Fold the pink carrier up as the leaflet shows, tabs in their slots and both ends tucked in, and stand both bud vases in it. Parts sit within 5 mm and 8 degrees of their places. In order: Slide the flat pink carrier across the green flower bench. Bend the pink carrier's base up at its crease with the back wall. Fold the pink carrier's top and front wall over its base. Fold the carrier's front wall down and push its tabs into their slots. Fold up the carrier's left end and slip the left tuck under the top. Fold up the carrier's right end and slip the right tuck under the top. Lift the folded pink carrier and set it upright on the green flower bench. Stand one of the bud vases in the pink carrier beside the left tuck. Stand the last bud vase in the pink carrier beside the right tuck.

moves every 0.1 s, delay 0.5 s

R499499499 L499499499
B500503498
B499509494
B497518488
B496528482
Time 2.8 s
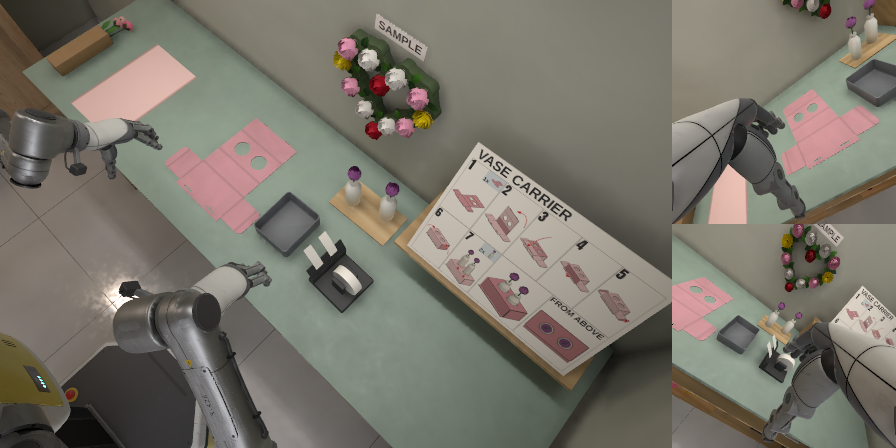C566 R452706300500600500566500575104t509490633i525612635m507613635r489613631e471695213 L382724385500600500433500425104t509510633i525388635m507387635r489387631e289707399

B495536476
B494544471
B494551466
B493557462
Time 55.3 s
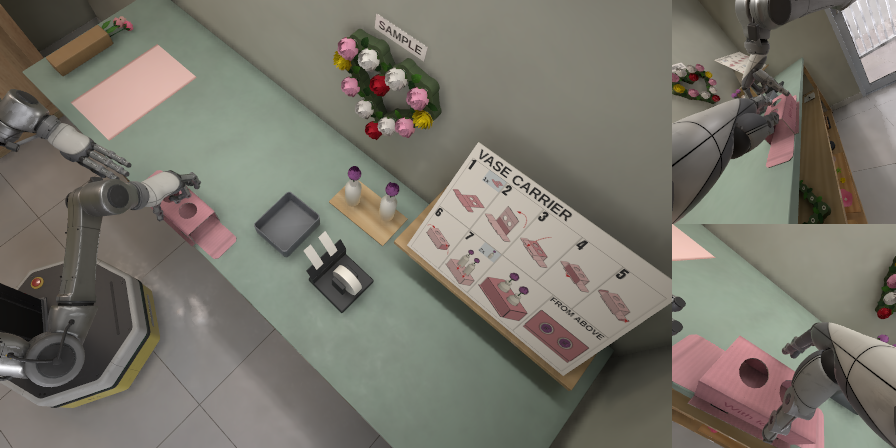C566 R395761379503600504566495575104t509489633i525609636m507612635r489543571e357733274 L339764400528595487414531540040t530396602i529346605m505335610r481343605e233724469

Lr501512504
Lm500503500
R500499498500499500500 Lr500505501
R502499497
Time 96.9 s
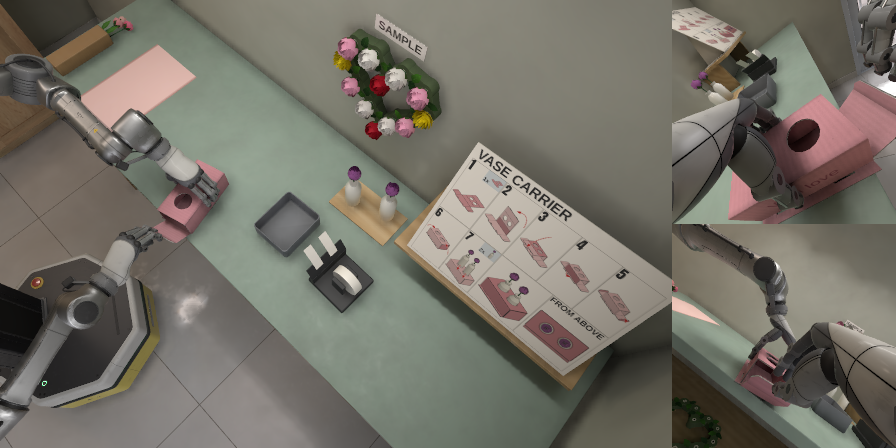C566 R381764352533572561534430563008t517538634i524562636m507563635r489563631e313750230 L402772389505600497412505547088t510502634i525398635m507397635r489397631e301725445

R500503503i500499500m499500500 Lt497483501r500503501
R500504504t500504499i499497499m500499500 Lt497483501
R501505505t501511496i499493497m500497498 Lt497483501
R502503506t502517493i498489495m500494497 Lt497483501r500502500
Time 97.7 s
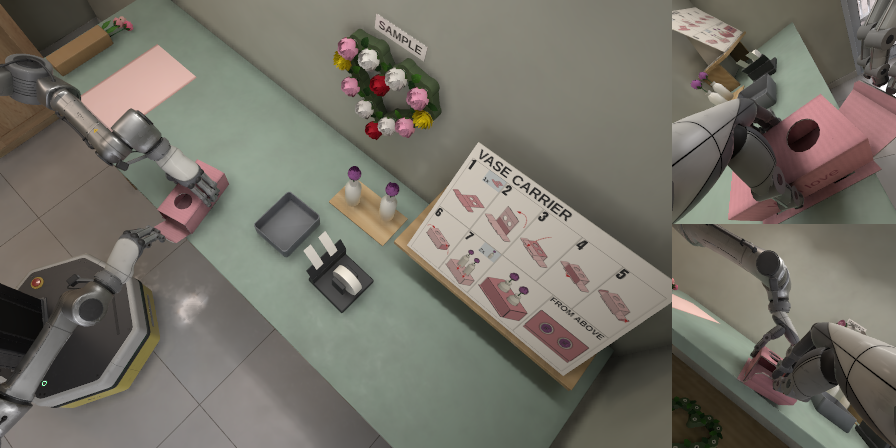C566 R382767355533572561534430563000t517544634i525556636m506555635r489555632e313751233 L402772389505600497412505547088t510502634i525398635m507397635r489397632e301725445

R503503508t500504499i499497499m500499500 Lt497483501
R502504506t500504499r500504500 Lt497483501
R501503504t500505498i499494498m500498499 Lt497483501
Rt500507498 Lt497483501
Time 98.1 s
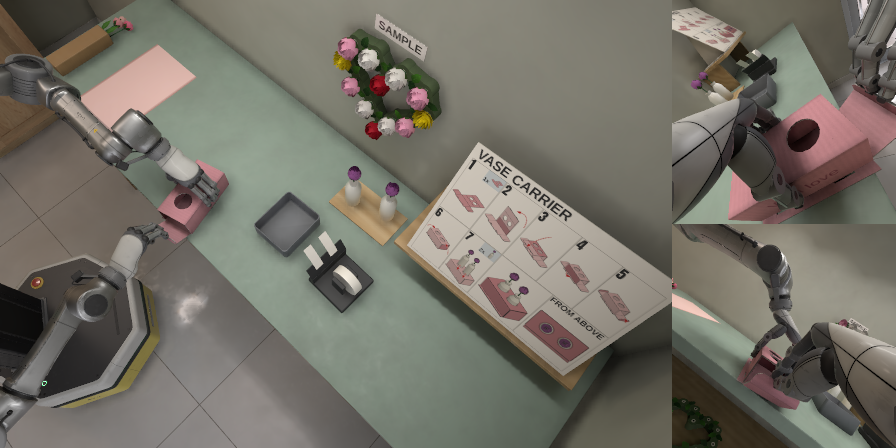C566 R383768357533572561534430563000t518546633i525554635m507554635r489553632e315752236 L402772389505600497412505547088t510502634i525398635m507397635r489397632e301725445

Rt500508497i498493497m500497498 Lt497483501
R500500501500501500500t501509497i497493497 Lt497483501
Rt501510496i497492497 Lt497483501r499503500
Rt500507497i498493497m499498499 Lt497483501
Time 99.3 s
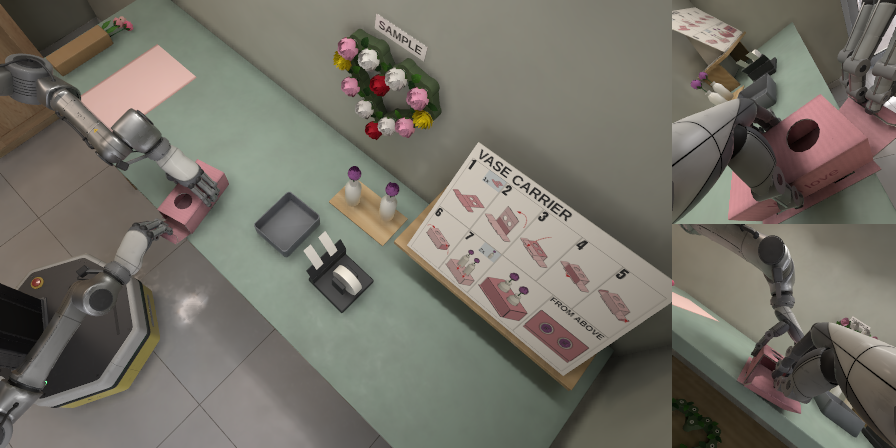C566 R385769360533572561534431563000t518546633i526556636m506554635r489555632e316754239 L402772389505600497412505547088t510502634i524398635m507397635r489397631e301725445

R491495484t498490501i501509501m500508501r500507500 Lt497483501
R494498491i500507501m500507501 Lt497483501
Rt499495501 Lt497483501
R499499499 Lt497483501
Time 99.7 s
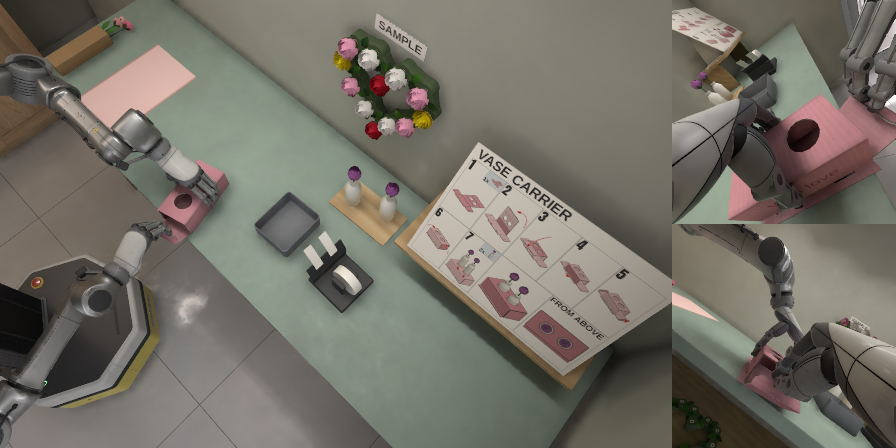C566 R384769359533572561534431563000t518547633i525556636m506553635r489555632e315754239 L402772389505600497412505547088t510502634i524398635m507397635r489397631e301725445

Lt497483501
Rt500501500i500499499 Lt497483501
Lt497483501
Lt497483501
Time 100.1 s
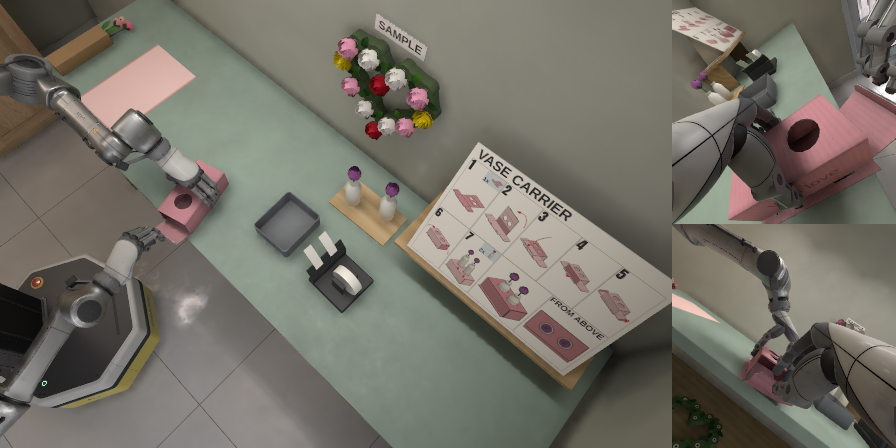C566 R381767353533572561534431563009t516538634i526564636m506562635r489563632e312752233 L402772389505600497412505547088t510502634i524398635m507397635r489397631e301725445

R499501500i499500500 Lt497483501
R499505500 Lt497483501r500503501
R500508501 Lt497483501
R501506502 Lt497483501
R501503504 Lt497483501r500502500
R502500506 Lt497483501i501509501
R503499508 Lt497483501
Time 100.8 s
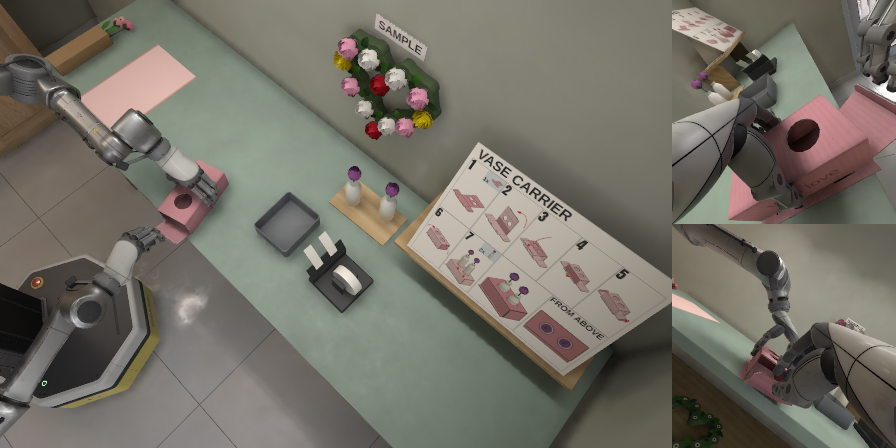C566 R381767353533572561534431563009t516538634i525563635m506562635r489563632e312752232 L402772389505600497412505547088t510502634i524398635m507397635r489397631e301725445

R505498510 Lt497483501
R505498511 Lt497483501
R503498508m501501501 Lt497483501
R503497507m501502501 Lt497483501
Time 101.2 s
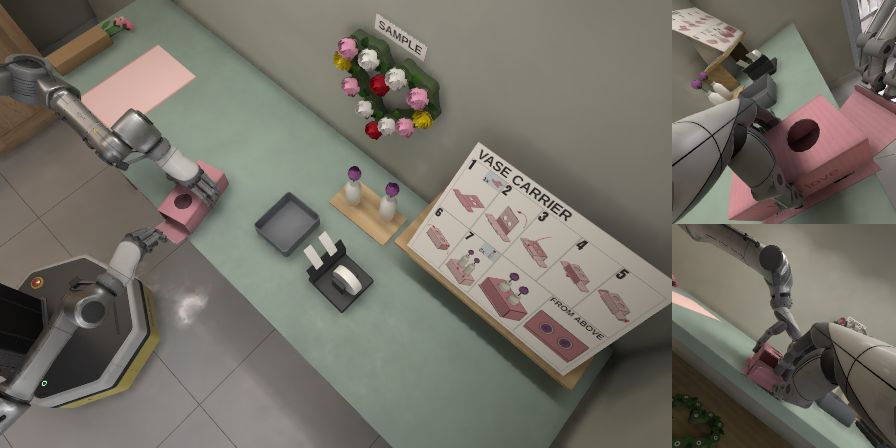C566 R382770354533572561534431563009t516538634i524563635m506562635r489563632e311753234 L402772389505600497412505547088t510502634i524398635m507397635r489397632e301725445

R504496509501499499500t500499500 Lt497483501
R504498510502499499500t500504499i500498499m499500500r500496500 Lt497483501
R504501510504500498500t500506499i500496499m499498500r500495500 Lt497483501
R503503507505500497500i500497499 Lt497483501
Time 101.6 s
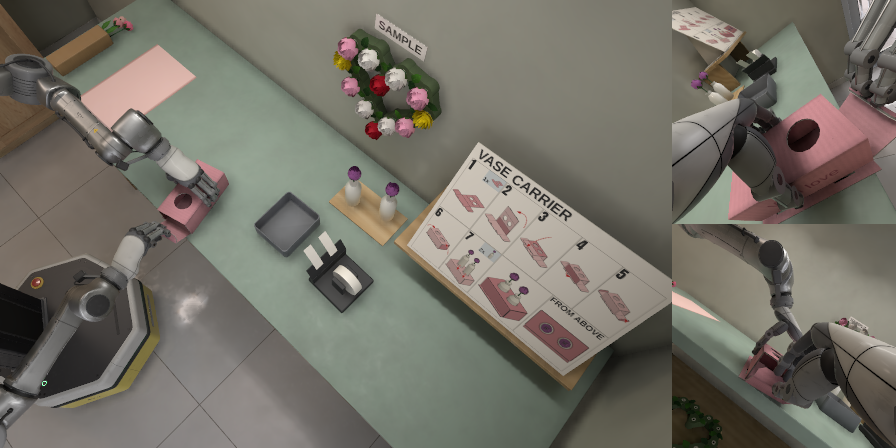C566 R384770358533572561534430563008t516538634i524563635m506561634r489563632e314753237 L402772389505600497412505546088t510502634i525398635m507397635r489397632e301725445

R501502504t500505499m500497499 Lt497483501
Rt500504499i500498500m500497499r500498499 Lt497483501
Rt500503499 Lt497483501
Rt500502499 Lt497483501i499509501
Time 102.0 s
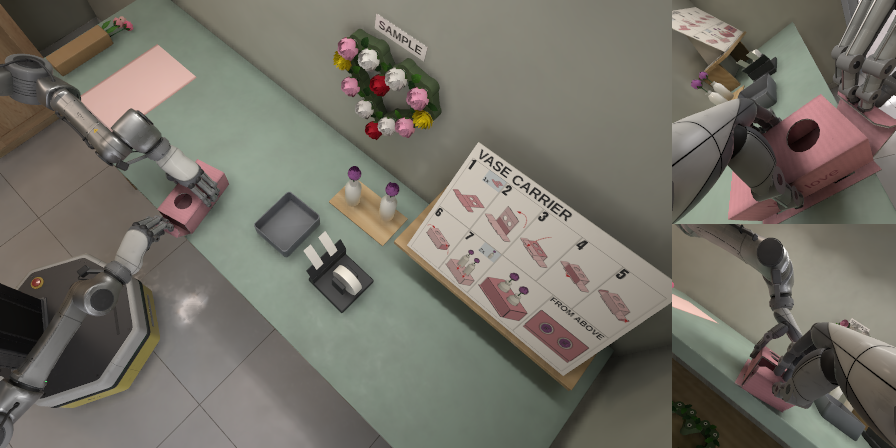C566 R385768361533571562533429562008t517538634i524562635m507564635r489562632e316754240 L402772389505600497412505547088t510502634i525398635m507397635r489397632e301725445

R500501501501500500500t499499500i500499499 Lt497483501
R500501502504501498500m500498499r500499500 Lt497483501
R500501503508501496500t499499501i500501500 Lt497483501
R500503503513500493500i499500500m500499499 Lt497483501r500503500
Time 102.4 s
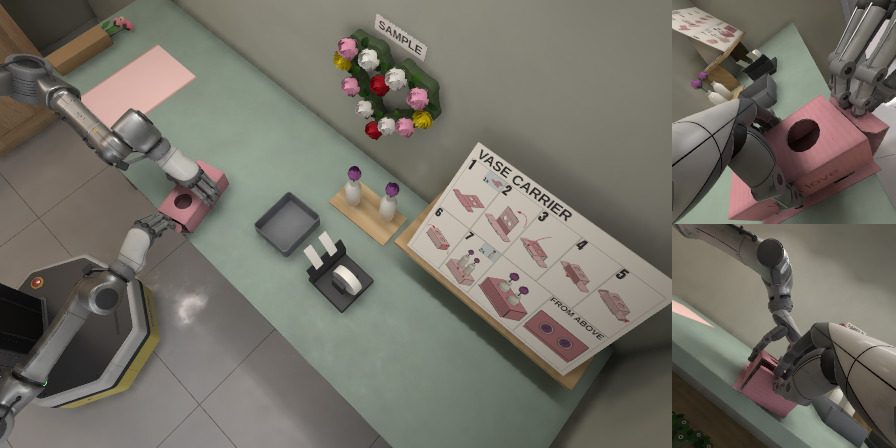C566 R386769363535567566531426559004t517542633i525561635m506563636r489559632e314756244 L402772389505600497412505547088t510502634i525398635m507397635r489397632e301725445

R500504502516500491500t500502500i499499500 Lt497483501
R500504501516500491500t500501500i500499500e476513532 Lt497483501
R500504501513501493500i500499500r500498499e483509528 Lt497483501
R500503501508501496500t500499500e493505517 Lt497483501
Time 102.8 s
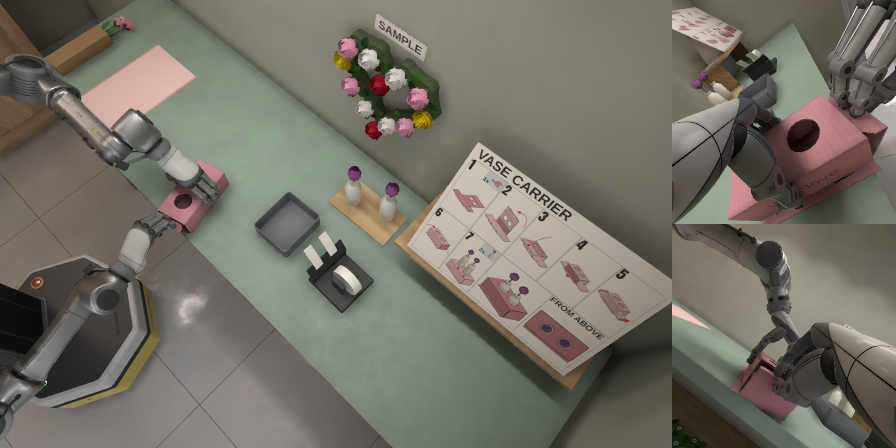C566 R387768364537563568530423556005t517540633i525561635m506563636r489559632e312757245 L402772389505600497412505547088t510502634i525398635m507397635r489397632e301725445

Ri500499500 Lt497483501
Rr500498499 Lt497483501
Lt497483501
R500500500500500500500i500500499r500499500 Lt497483501
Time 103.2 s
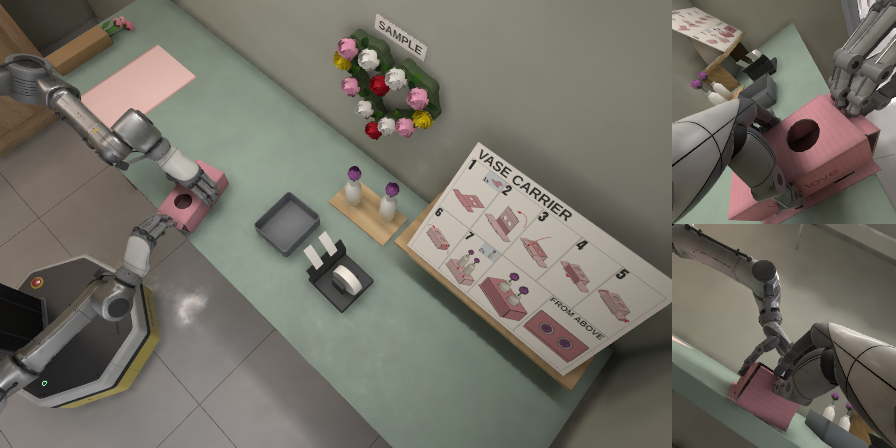C566 R387768365543542580520409537006t517540634i525562635m506563635r489560632e301763255 L402772389505600497412505547088t510502634i525398635m507397635r489397631e301725445

R500499500502500499500t500499500i499500500m501500500r500499500 Lt497483501
R500498501i500501500m500501500r500501500 Lt497483501
R501496503500500500500 Lt497483501
R502494504496500503500t500499500i500502500m499502500r500502500 Lt497483501
R503492506490500506500t500499500i500502500m500502500r500502500 Lt497483501
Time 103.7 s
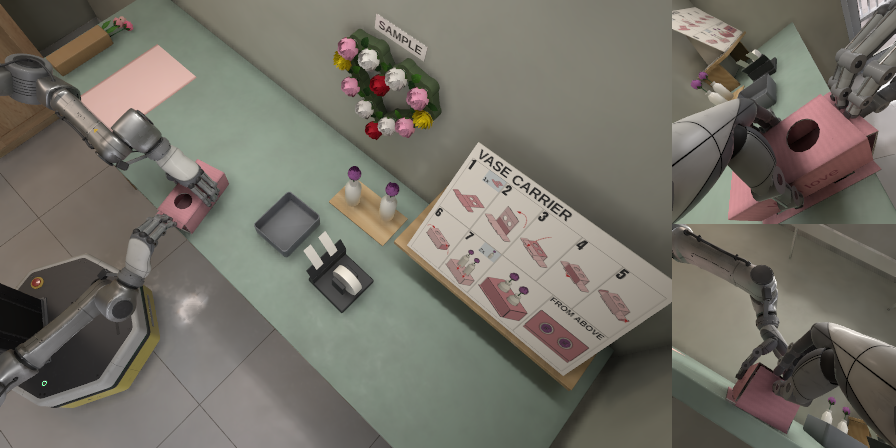C566 R387768365544537582518407533006t517540634i525562636m506563635r489560632e299764259 L402772389505600497412505547088t510502634i524398635m507397635r489397631e301725445

R503491508486500508500t499496500i500505500m500507501r500504500 Lt497483501i501510502
R504493508485500508500t499493499i500506500m500513502r500509500 Lt497483501
R504495508486499507500t499493499i500505500m501517504r500509499 Lt497482501
R503495507490499505500t499495500m501505501 Lt497481501i500511501
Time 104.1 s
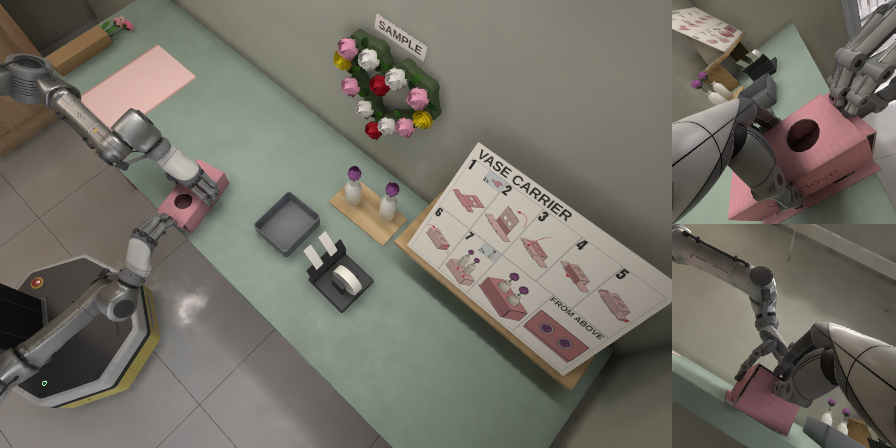C566 R388768366544536582517407532008t517539634i525563635m506563635r489560632e299764259 L402772389505600497412505547088t510502634i524398635m507397635r489397631e301725445

R502496504494500503500m500499500 Lt497481501m499505500
R500498502497500501500m500496500 Lt497481501
Rm500498500 Lt497481501r500503500
R499499500500500500500t500501500 Lt497481501
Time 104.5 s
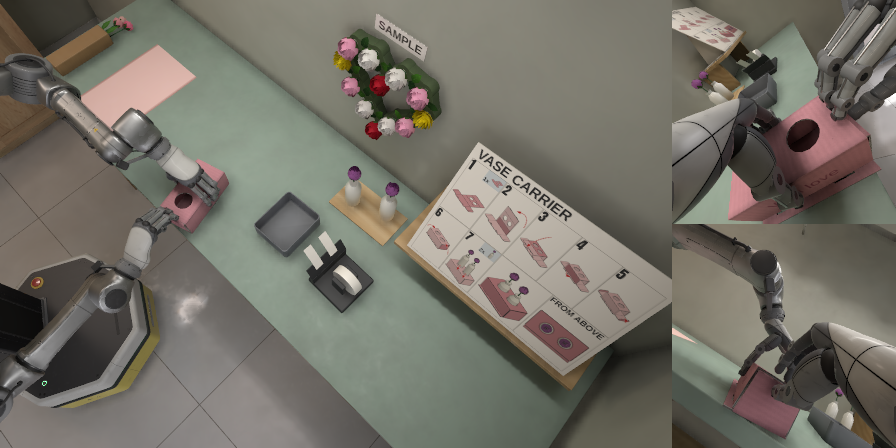C566 R389766368540555574527416548018t516533634i525568635m506567634r489565632e308761254 L402772389505600497412505547089t510502634i525397636m507397635r489397631e301725445

Rt500502500 Lt497481501m500505500
Lt497481501r500504501
Rt500503500 Lt497481501
R497495496497500501500t500499500i500504500m500504500r500504500 Lt497481501
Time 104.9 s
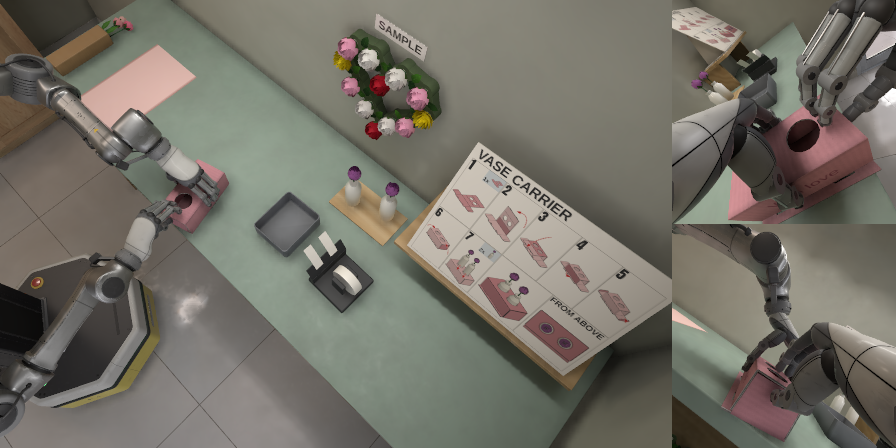C566 R390765370536564568531423557027t515528634i525570635m506572635r489572631e316757250 L402772389505600497412505546088t510502634i525398635m506397635r489397631e301725445

R492483485491500505500t499494500i500508500m500507500r500507500 Lt497481501r500502500
R490476475488502507500t498490500i500510500m500510500r500510500 L500499500500497500500t497481501
R494476471489507508500t498489500i500511500m500511500r500510500 L502497502500491500500t497481501
R499479472491512507500t499492500i500509500m500509500r500509500e515481479 L503496505501485499500t497481501r500503500
R502479474491514507500e512485487 L503497506501482499500t497481501
R503480473492515507500e511488491 L503498506500482500500t497481501
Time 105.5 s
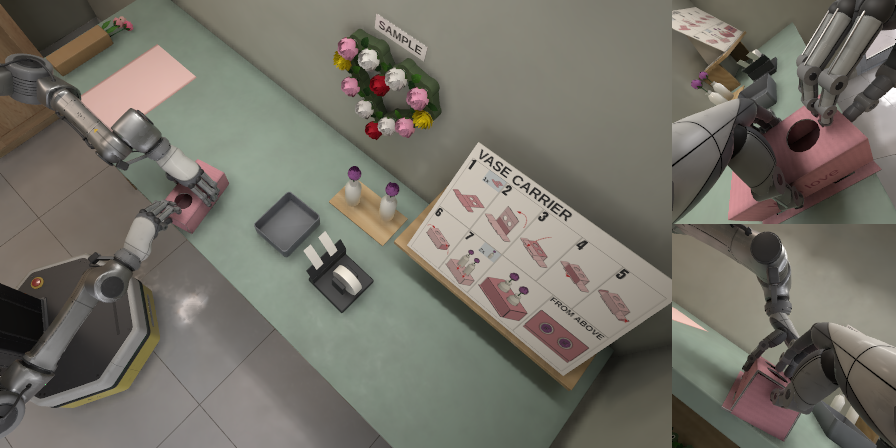C566 R390765369536566566531425558026t515529634i525571635m507572635r489572631e318756249 L402772389505600497412505547088t510502634i525398635m507398635r489397632e301725445

R503480473492515506500e511489494 L503498506500482500500t497481501
R505481472492515506500 L503499506501482500500t497481501
R509481472492514507500 L504498506501482500500t497481501
R515483470493514508500 L504499506501482500500t497481501
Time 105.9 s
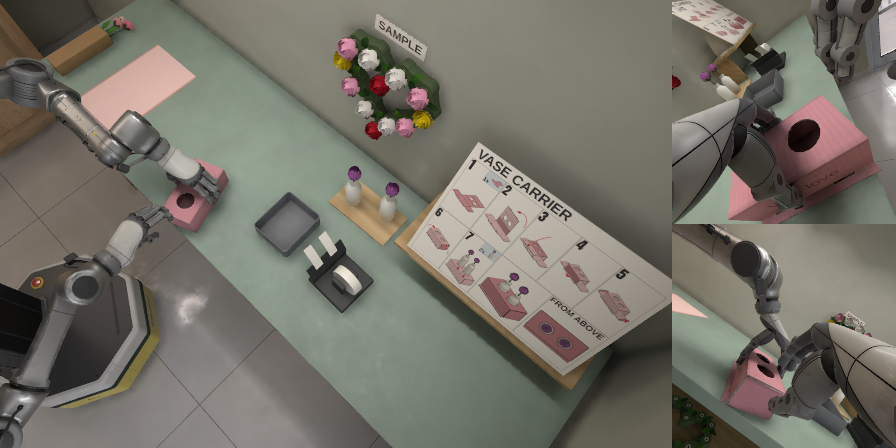C566 R388756357533579552545438565051t513517634i525584635m507585635r489585631e327746235 L403771390505600498407506535088t510502634i525398635m507398635r489397631e300727444

R523485467495515508500 L503499506501482499500t497481501
R529486465496516509500 L503499505501483499500t497481501i499510501
R531487464496515509500 L503499506501483500500t497481501e507503486
R532487464496515509500 L503500505500482500500t498481501e509501485
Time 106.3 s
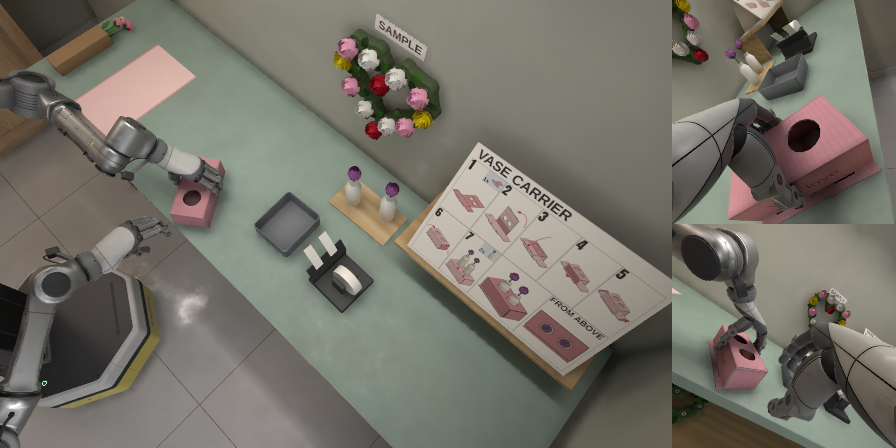C566 R390748345535587535564451559055t513515634i525587635m507587635r489587631e331741232 L405771393505600499401505509088t510502634i525398635m507398635r489397631e300732438

R531487464496515509500 L503499505500482500500t498481501
R531487464497516509500e519477496 L503500506501482500500t498481501
R531487464497516509500 L503502506501482500500t498481501
R531487465496515509500 L502502505501485500500t498481501
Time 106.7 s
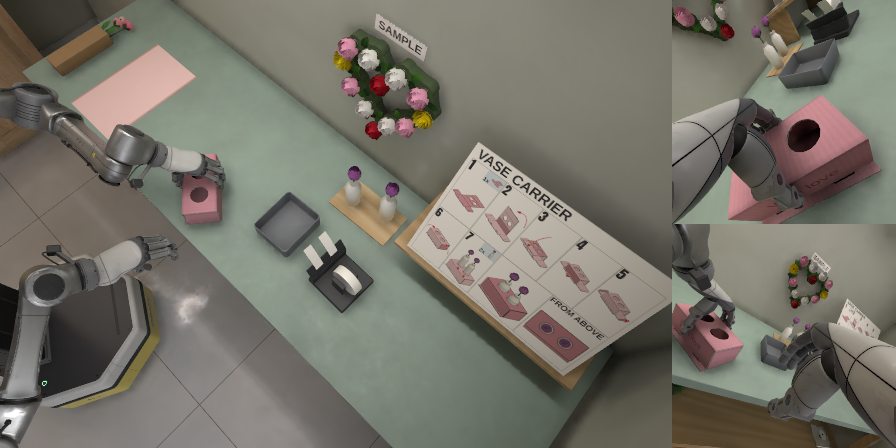C566 R399742330529593521581465547055t513515634i525587635m507587635r489587631e337734229 L407771395506600500402506483088t510502634i525398635m507398635r489397631e301736432

R531487465496515509500 L501500502501492500500t498481501
R531487465496515508500 Lt498481501
R531486464496515508500 Lt498481501
R525488470497512507500 Lt498481501
